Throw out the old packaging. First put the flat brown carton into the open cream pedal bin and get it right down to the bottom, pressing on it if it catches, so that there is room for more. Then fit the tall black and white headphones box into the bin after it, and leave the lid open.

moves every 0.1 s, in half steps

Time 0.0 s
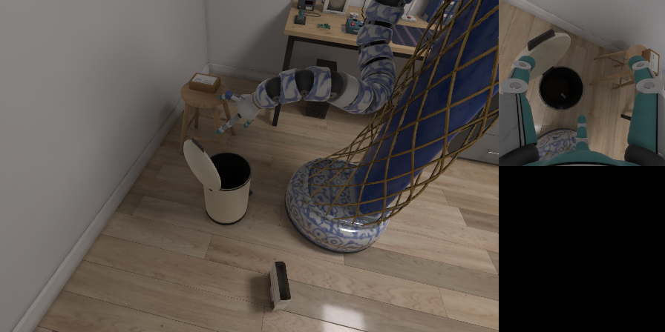C548 R487641430440573532540494591142t500418647i571541647m429541647e593604416

hold
Rt500498499i502501499m498501499
R502500499t500490495i509505495m491505495
Rt500481488i517510489m483510489
Rt500477483i521512484m479512484
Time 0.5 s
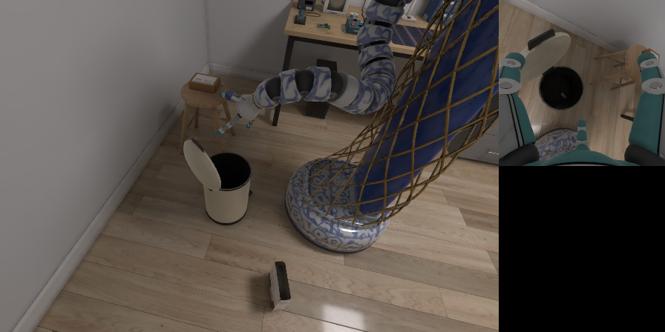C548 R487641430440573532540494591142t500404638i583548640m417548640e593604416

Rt500482485i516510486m484510486
Rt500491492
hold
hold
R500502503501500502500t500502501i500499501m500499501
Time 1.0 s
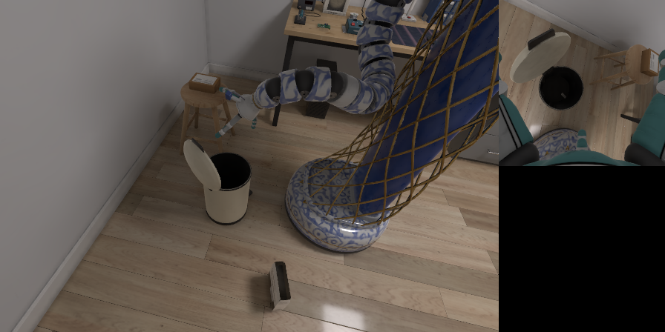C548 R487641430440573532540494591142t500390627i593555630m406555630e593604416

R494510519501498509500t500513510i489493509m511493509
R486522539501498519500i489493508m511493508
R476536560500496532500t500512509i491495506m509495506
R467542572501494540500t500505504i495497504m505497504
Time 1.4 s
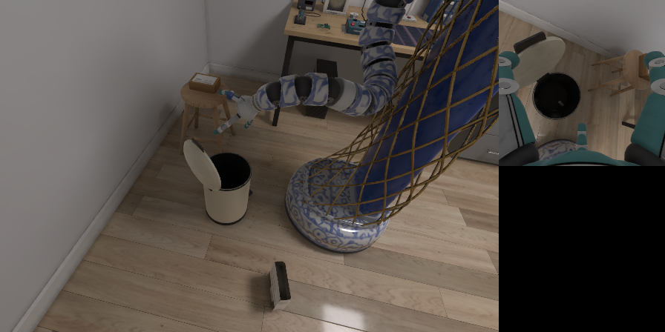C548 R483645437431565531540498592142t500405638i583548638m417548638e596609421

R464544578500492546500t500504502
R466544580499492547500t500505503i490494506m510494506e537596584
R464540578497490548500t500499500i498499501m502499501
R463540580495490549500t500499500i501501499m499501499
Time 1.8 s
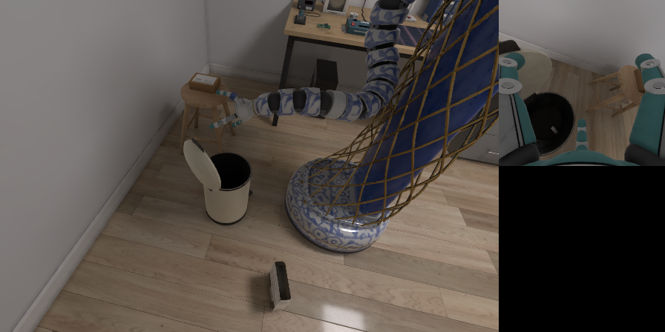C548 R476652450415545528535508593142t500407640i578545642m422545642e602624434

R462538578494488548500
R463540577493488546500
R468532569493488539500
R473528563494490533500
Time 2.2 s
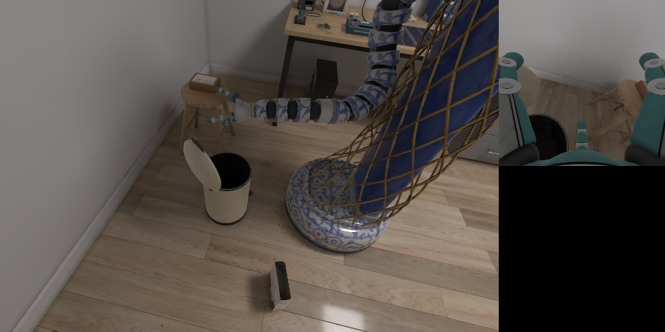C548 R470657463405523521526519595142t500407640i580547640m420547640e603639450

R479524554494490526500
R478522552494490523500
R475520559495492521500e481554613
R472518565493492522500e475548625
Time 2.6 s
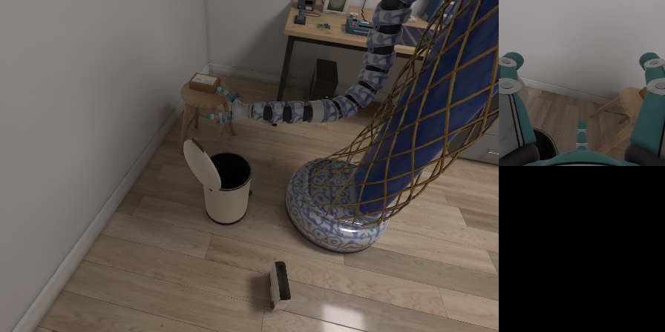C548 R466661472402510515518525595142t500407640i580547640m420547640e601650468

R471516571493490522500e470538633
R468512588491488518500
R463508604490486514500e462510646
R465500600489488505500e471500608
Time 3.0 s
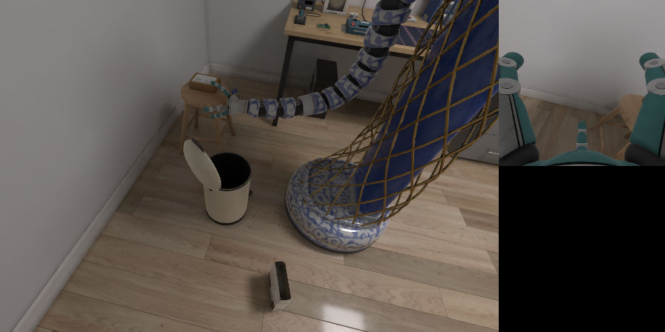C548 R460663487400500508507531595142t500407640i580547640m420547640e596655492

R474496582492492499500e481494557
R482496561494496492500e491494518
R486494554496496491500e493494500
R485492549496496491500
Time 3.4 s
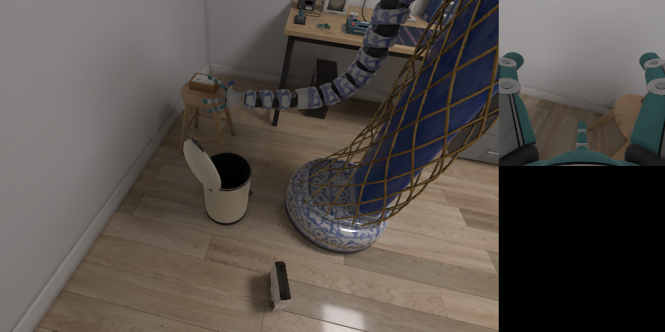C548 R456663499400504505506534594142t500407640i580547640m420547640e593654500

R490492541497496492500
R492492530498498494500
R492490523498498494500
R492488520498498494500
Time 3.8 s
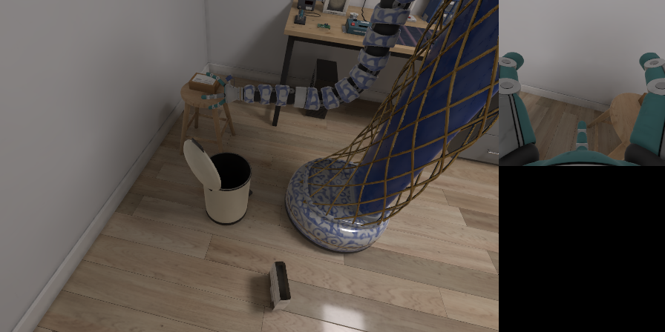C548 R455662504400508504506536593142t500407640i580547640m420547640e591653492

R492488523498498494500
R493492522500498493500
R495494521500498493500
R495494521500498493500e483486493
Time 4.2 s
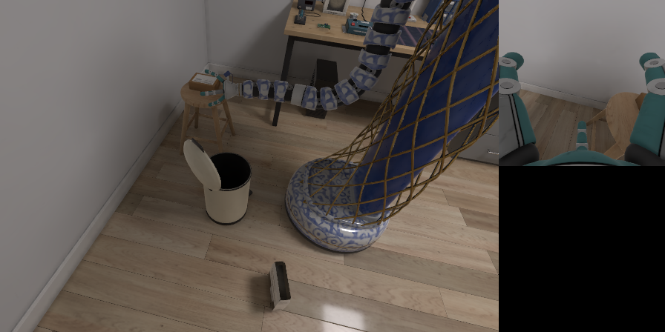C548 R453661508401512503507536593142t500407640i580547640m420547640e587650486

R495494521497498492500e483486497
R495494521497498492500e484488501
R495492521498500494500e484488501
R493492522500500493500e481486501
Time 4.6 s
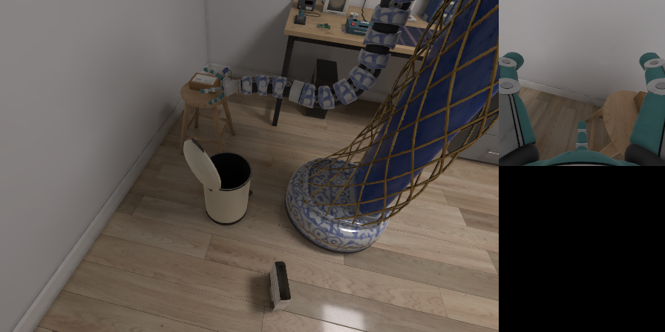C548 R452660512401516502508537593142t500407640i580547640m420547640e584648486

R490486534498500487500e463468492
R486480554497500478500e443452496
R480474570496502469500e427438504
R480472580495502462500
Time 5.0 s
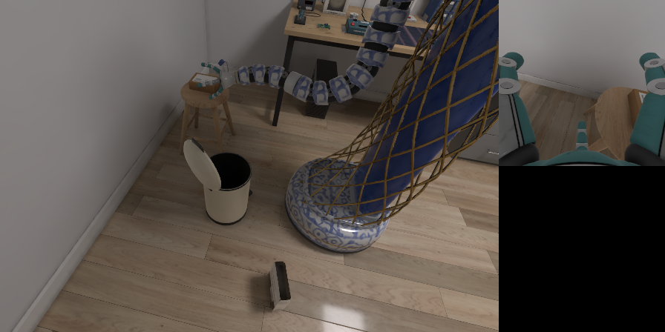C548 R450657521404529502513537592142t500407640i580547640m420547640e576641485

R481470584494504456500
R483470585494506453500
R486468585494508453500
R487466582494510453500
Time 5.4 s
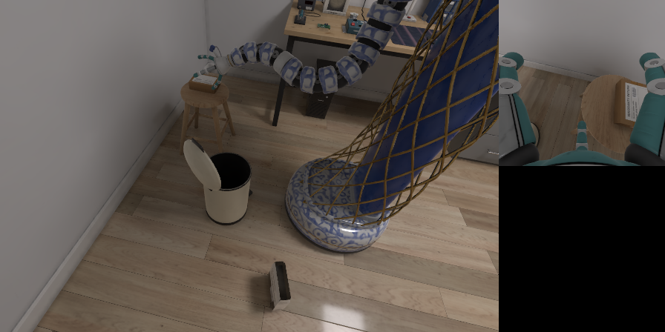C548 R446653535415553504526535590142t500407640i580547640m420547640e560627490

R486466578494510453500
R488466574494510453500
R489464571494510453500
R490464573494512453500
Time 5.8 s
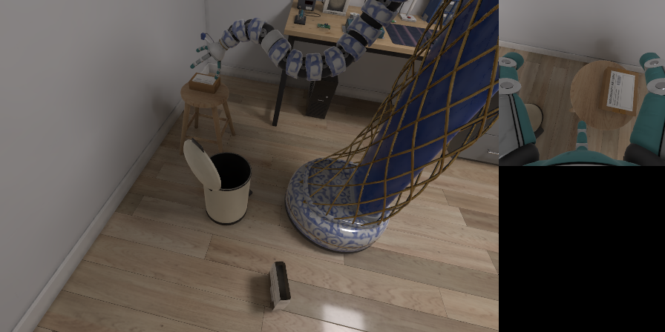C548 R445649548433574506540529587142t500407640i580547640m420547640e544614502

R491466572494512453500e407410580
R492464569494512456500
R493464563493510459500
R495466559494510463500e435396582
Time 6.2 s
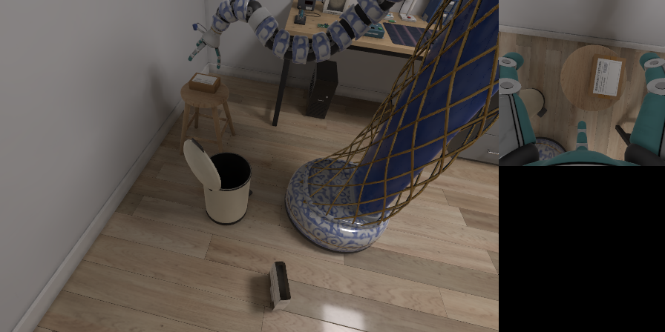C548 R444643560455589507552520583142t500407640i580547640m420547640e529600516

R495470552494508467500
R494468548496508469500e460400589
R496466547496508473500e466410599
R499474540496506476500
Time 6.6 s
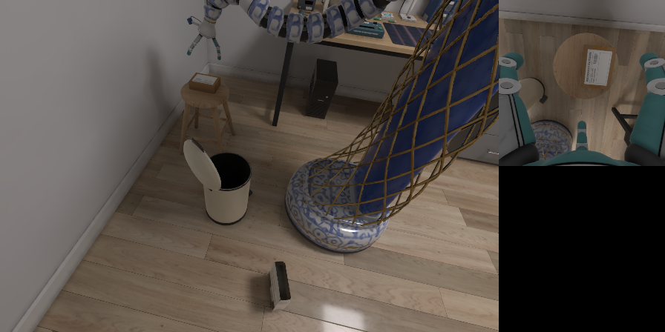C548 R443639568472596507560512579142t500407640i580547640m420547640e521584530

R502480535495506479500
R500478532494506480500
R501480533494506480500
R500478534495506482500
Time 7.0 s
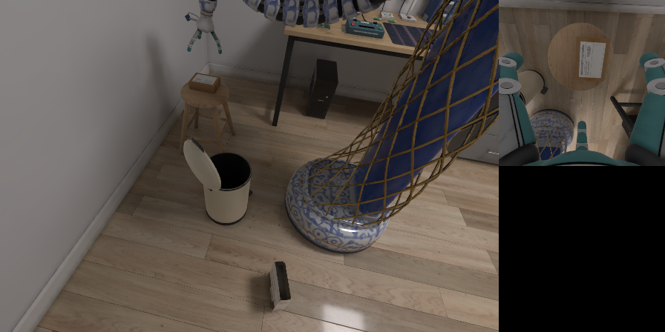C548 R443637575484599504564507577142t500407640i580547640m420547640e517574545

R500478534495506482500
R500478532496506483500
R500476532494506485500
R500478532494506485500
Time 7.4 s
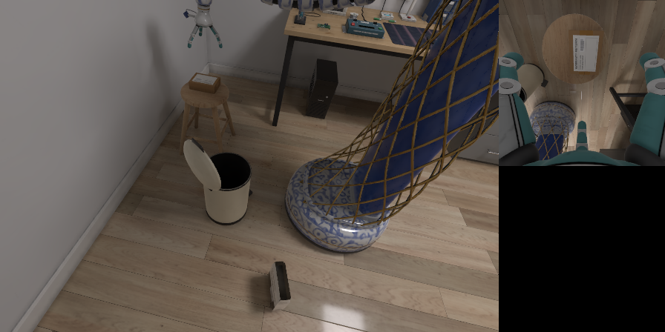C548 R443633580494600502567502574142t500407640i580547640m420547640e511563557

R499478530495504486500
R499482520496504491500
R503488508
hold
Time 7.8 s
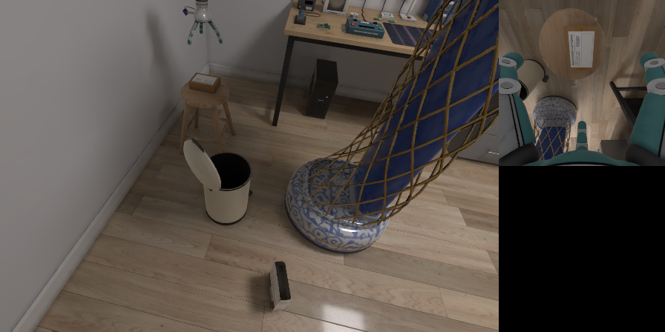C548 R443631584500600500569500573142t500407640i580547640m420547640e506552563

hold
hold
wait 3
R502496496
hold
